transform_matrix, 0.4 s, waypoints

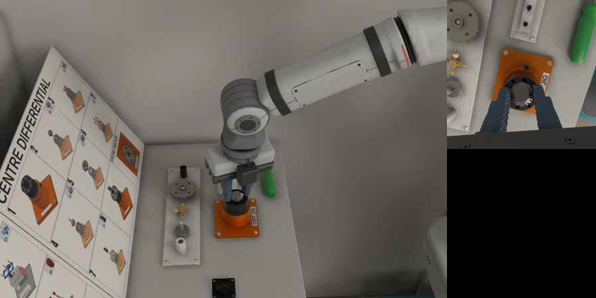R 581 -35 77, 6 -16 -99, -94 -34 0, 27. Base. Camera 595 675 794, 1 -76 -65, -100 0 -2
matrix: 0.336 -0.940 0.058 0.581 -0.927 -0.341 -0.159 -0.035 0.170 0.000 -0.986 0.077; gripper: 0.027
base: 0.000 0.000 0.000

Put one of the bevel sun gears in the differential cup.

matrix: 0.331 -0.940 0.077 0.582 -0.918 -0.340 -0.206 -0.034 0.220 -0.002 -0.976 0.077; gripper: 0.025
